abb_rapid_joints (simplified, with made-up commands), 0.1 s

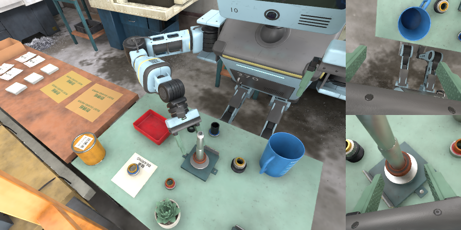R joints 130 50 -93 122 -103 43 16, 537 -73 71, 35 63 -70, 88 -48 0, 64. L joints 159 44 -70 114 129 -115 82, 383 199 306, 0 0 -100, 0 -100 0, 110. Torso joints 193. Base. Camera 823 114 625, -49 -45 -74, -59 80 -9
T_ROB_R: MoveAbsJ [129.5,49.7,-92.6,121.8,-103.1,43.1,16.0], v10, fine, tool0;
T_ROB_R: g_MoveTo 63.7;
T_ROB_L: MoveAbsJ [158.9,44.2,-70.0,113.6,129.0,-115.2,82.5], v10, fine, tool0;
T_ROB_L: g_MoveTo 110.0;
Set_torso [193.1];
Set_base [0.0,0.0,0.0];

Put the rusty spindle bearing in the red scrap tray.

T_ROB_R: MoveAbsJ [129.7,46.5,-94.0,120.3,-105.2,41.6,18.3], v150, fine, tool0;
T_ROB_L: MoveAbsJ [159.0,44.2,-69.9,113.5,129.1,-115.3,82.5], v10, fine, tool0;
